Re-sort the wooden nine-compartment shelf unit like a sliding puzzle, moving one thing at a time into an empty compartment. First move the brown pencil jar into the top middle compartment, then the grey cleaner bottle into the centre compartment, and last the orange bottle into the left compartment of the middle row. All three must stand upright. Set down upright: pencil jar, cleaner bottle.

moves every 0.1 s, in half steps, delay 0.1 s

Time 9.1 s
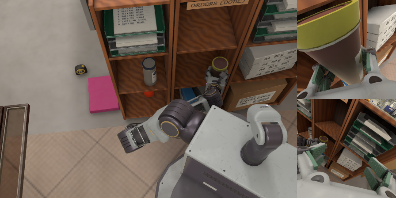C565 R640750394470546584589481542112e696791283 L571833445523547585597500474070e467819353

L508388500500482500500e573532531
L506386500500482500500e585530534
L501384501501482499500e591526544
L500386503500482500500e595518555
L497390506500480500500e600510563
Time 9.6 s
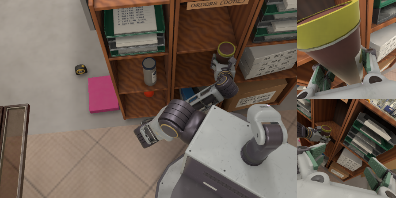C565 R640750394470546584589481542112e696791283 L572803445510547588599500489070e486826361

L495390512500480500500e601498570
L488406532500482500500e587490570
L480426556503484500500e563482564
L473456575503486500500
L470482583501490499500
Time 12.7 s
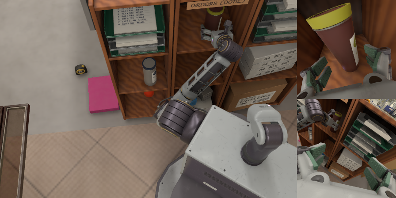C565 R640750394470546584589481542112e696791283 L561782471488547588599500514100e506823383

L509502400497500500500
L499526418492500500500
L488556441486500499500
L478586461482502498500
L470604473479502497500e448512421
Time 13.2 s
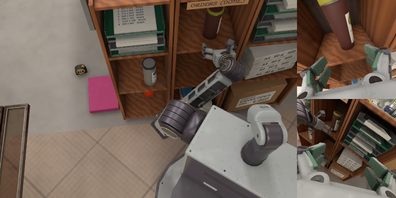C565 R640750394470546584589481542112e697791283 L562789449489553584599500513100e503827372

L467606478479502497500e448508421
L460606479482502498500e442500420
L453602481485502498500e433492423
L441596483489500499503e428482423
L431588484e425472422
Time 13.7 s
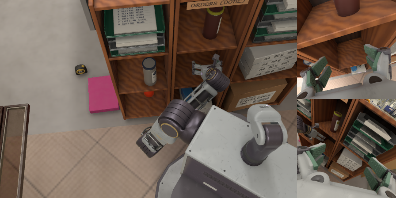C565 R640750394470546584589481542112e696791283 L551818444492566575599500511100e487828350

L422580485497498500500e423464421
L413574484501498501500e423456421
L407568487504496502500
L404564486506496500500
L406562488507496502500
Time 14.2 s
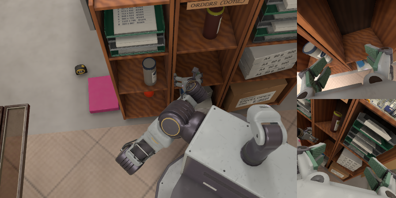C565 R640750394470546584589481542112e696791283 L530838441490566574599500513103e467818329

L403564488507496502500
L403564488507494502500e472452439
L406562488507494502500e485460444
L407562489507496502500e490466453
L405562494507498502500e493472463
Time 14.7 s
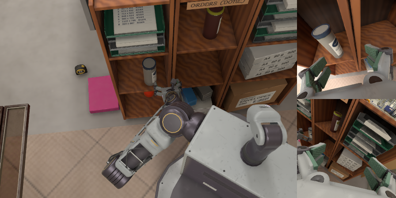C565 R640750394470546584589481542112e696791283 L505856438487561578598500517103e456804313

L413554511508502503503
L426544534510510502500
L448528550510514502500
L466514546508514500500
L486502532506510500500
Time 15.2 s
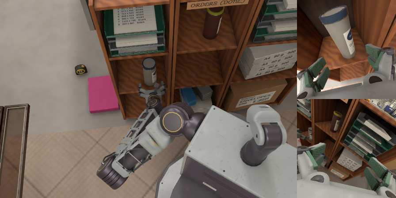C565 R640750394470546584589481542112e696791283 L486868446491555583599500510106e452799312

hold
L501496501
hold
hold
hold
L500498518503500500497
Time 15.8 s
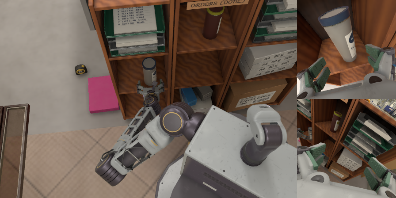C565 R640750394470546584589481542112e696791283 L485868448494553584600500507106e450799315

L499500538503500500496
L499502555503500500500
L497502559
L496498558503498500500
L496498549
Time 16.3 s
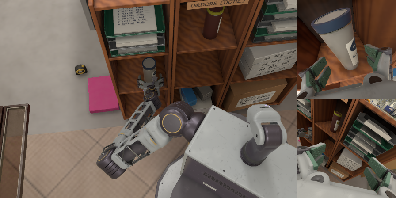C565 R640750394470546584589481542112e696791283 L485869459494552585600500507102e450803324

L498498542500500500500
L500498535
L499498520
hold
hold
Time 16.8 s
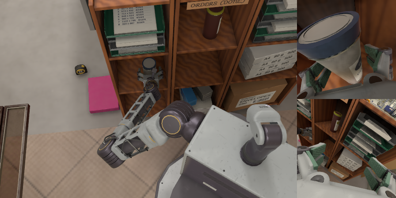C565 R640750394470546584589481542112e696791283 L484870469493551585600500508102e450805334

L500494497500500500463
hold
hold
hold
hold
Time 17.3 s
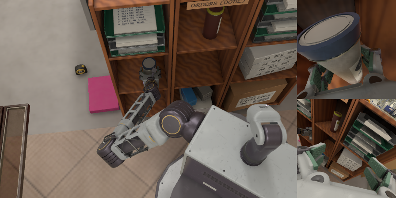C565 R640750394470546584589481542112e696791283 L484870469493552585600500508072e449805334

hold
hold
L500488494500500500494e502500493
L500478492e498494491
L502468493e490488495
L503466494e489488499
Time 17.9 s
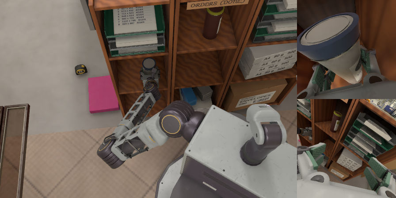C565 R640750394470546584589481542112e696791283 L484869469493552585600500508069e449804333

L503474494e493494498
L500484497e497498500
Le500500503
hold
hold
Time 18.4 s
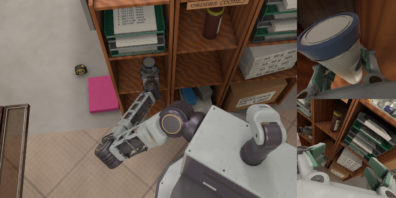C565 R640750394470546584589481542112e697791283 L484865468493552585600500508069e448802332

hold
L502492496
L502490496
hold
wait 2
L505492479
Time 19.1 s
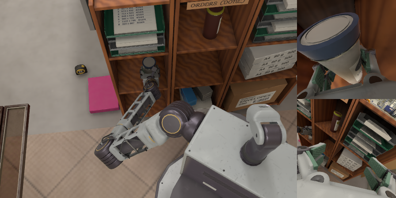C565 R640750394470546584589481542112e696791283 L484865468493552585600500508069e447802332

L511490455503502500500
L518490424501504501500
L525488405500504500500
L537488397500504500500
L548490403501506499500
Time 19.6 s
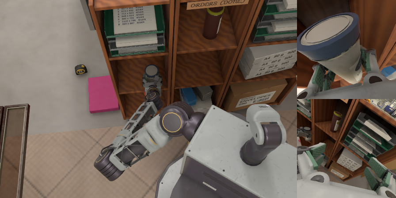C565 R640750394470546584589481542112e696791283 L488863452495552585600500506069e449800319

L571492423500508500500
L592492447500510500500e536514465
L609492475500510500500
L614494495501510499500
L616492506501514499500
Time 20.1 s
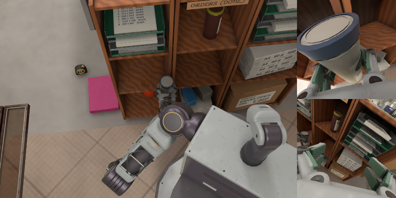C565 R640750394470546584589481542112e696791283 L507863437500552586600501499069e457801306

L616494509499516499500
L613494514499518499500
L611494521500520500500e524544562
L600494539501518499500
L579496558500516497500
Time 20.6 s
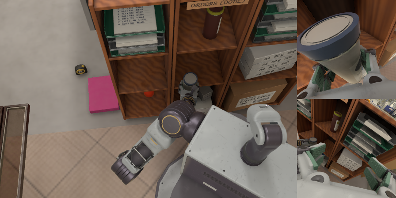C565 R640750394470546584589481542112e696791283 L540862442513552585599501484069e464813319

L555498579500512497500
L531502588500508500500
L518502594e519520590
L511500593500502500500e523514582
L507500591e521508580
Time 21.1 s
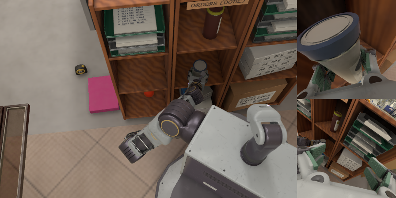C565 R640750394470546584589481542112e697791283 L551864464520551583597500476069e469821342

L507500588500502500500e521504578
L505508565
L502512541
L499516517
L498510504
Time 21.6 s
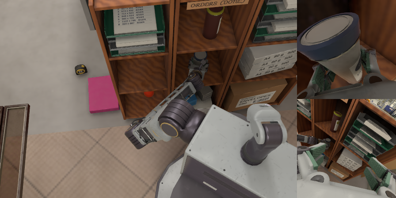C565 R640750394470546584589481542112e696791283 L553868481521552583597501475069e474822358

L499504499
hold
hold
hold
L499502499500500500530
hold
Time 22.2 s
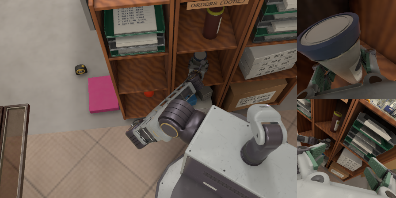C565 R640750394470546584589481542112e696791283 L553869482521551583597500475069e475823359

hold
hold
hold
hold
L498496489
L492494470
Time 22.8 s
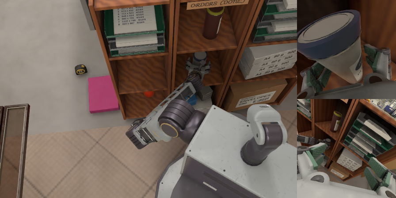C565 R640750394470546584589481542112e696791283 L553870482521552583597500475100e475823359

L486490445
L480488424e472492436
L479488408e472490421
L481488398e474486411
L474496397500496500500e482484403
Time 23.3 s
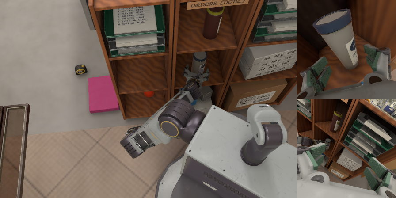C565 R640750394470546584589481542112e696791283 L549868466521552583597500475100e469821346

L461510403500490500500e497484392
L445528415500480500497
L431546433500472500500
L419558449500468500495
L414562459501468501500
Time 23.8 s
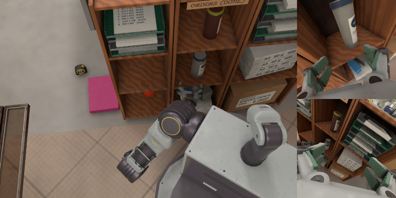C565 R640750394470546584589481542112e696791283 L538873443511552585599500487096e470817319

L410564468501470501500
L409564480504474502500e555502456
L407564489507476502496
L407564498510478502500
L408560502510480502500
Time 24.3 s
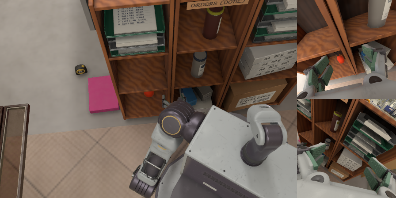C565 R640750394470546584589481542112e696791283 L515890436489550586599500512090e483817304

L413556503508482500500
L429546502507484502500
L448532501504488502500
L470516503503492500497
L487506501
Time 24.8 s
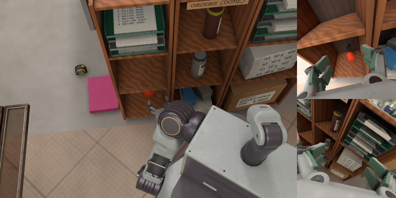C565 R640750394470546584589481542112e696791283 L495904437476544586596500527090e487820308

hold
hold
hold
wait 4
L497500500
hold
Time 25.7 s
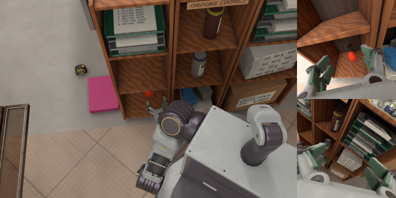C565 R640750394470546584589481542112e696791283 L493905438474544586596500529087e487820309

hold
L500498500
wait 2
R499504499e500508500 L500504500e503508500
R499516499e500520500 L500516500e503520500
R499530499e500534503 L501530499e501534499
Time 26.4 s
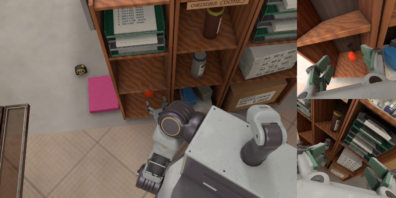C565 R640751394470546584589481542112e696791283 L493907438474544586596500529087e487821309

R499540499e500544500 L500542497e501544501
R499550499e497548494 L499552499e500548506
R499550499e499548493 L499550499e500546506
R499544499e500544497 L500542500e500544503
R500538497e500542500 L499540499e500544500
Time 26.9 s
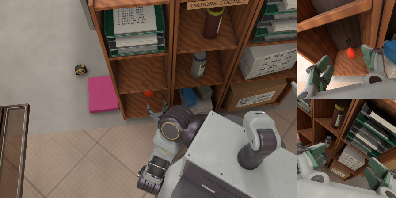C565 R640763394470546584589481542112e696802281 L493919438474544586596500529088e487832310

R500538497e501542501 L500540500e500544500
R499538499e500544503 L500540500e500544500
R499540499e500544503 L500540500e501544499
R499542499e499546501 L499542499e501544501
R499540499e500542500 L499538499e500542500
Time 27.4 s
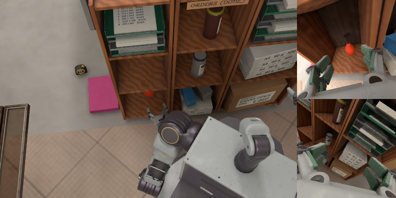C565 R640775394470546584589481542112e696814281 L493931438474544586596500529087e487843310

R499538499e501540501 L500538500e500542500
R499538499e501542501 L500540500e501544501
R500538500e499542501 L500540500e501542501
R500532500e501538504 L499532499e500538497
R499522499e504532510 L499522499e500534492
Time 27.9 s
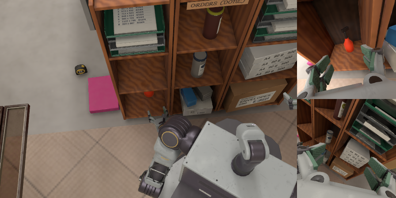C565 R640786394470546584589481542112e696825281 L493942438474544586596500529087e487854310

Re502518509
hold
hold
R499500499
hold
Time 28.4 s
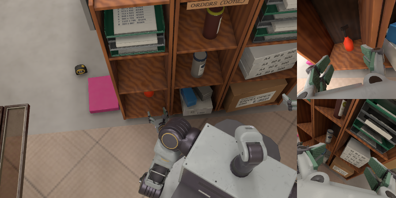C565 R640787394470546584589481542112e696829283 L493943437474544586596500529087e487858309

L500500503
L492502515501502501500
L486506532504504502500
L476512551507506502500
L473516565507508502500
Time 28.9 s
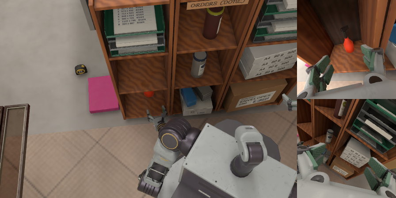C565 R640788394470546584589481542112e696829283 L491945442476542588596500527087e486859312

L471516575507510502500
L475518577506510500500
L477520580506510500500
L480518580506510500500
L483516577506510500500
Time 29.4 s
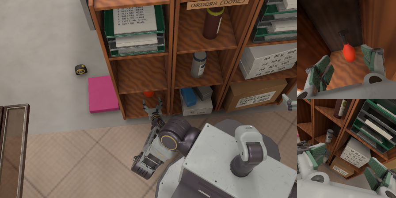C565 R640788394470546584589481542112e696829283 L484950462483535592598500518087e478862333

L485516573503510500500
L488514559501508501500
L492508542500506500500
L497504521
L500498506500500500500
